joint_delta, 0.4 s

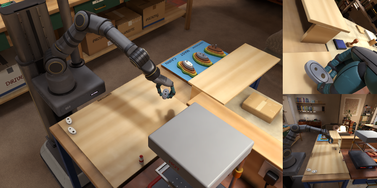R joints -66 39 -60 84 60 47 -46, 544 261 108, 0 -1 -100, 81 59 0, 20, tips 13 23 104, 18 57 105, 3 55 104. Torso joints 480. Base. Camera 1130 -355 916, -56 46 -69, 65 76 -2

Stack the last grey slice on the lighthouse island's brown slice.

R571535658346545676226485t502517494i499486496m500495498 B500500500
